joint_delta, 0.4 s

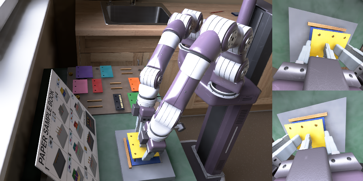R joints -52 61 7 52 4 44 51, 426 302 878, 13 24 -96, 0 -97 -24, 39. L joints 37 28 30 85 24 42 -55, 426 388 878, 14 -24 -96, 0 -97 25, 39. Torso joints 670. Base. Camera 623 941 1555, -20 -79 -59, -98 19 8

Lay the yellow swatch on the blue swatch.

R499500502500505488498498 L498503503500504501498498 B500500500
